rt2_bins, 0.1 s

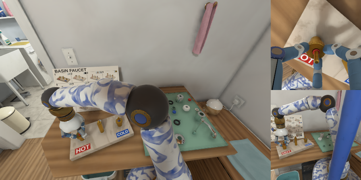R 323 378 77, 1 1 -100, 35 -94 0, 27, tips 0 -22 146, 16 14 144, -15 14 145. Base. Camera 24 139 571, 77 -11 -62, -14 -99 0

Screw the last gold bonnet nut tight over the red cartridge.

0 128 128 128 127 128 123 234 128 128 128 128 127 128 127 127 128 128 128 128
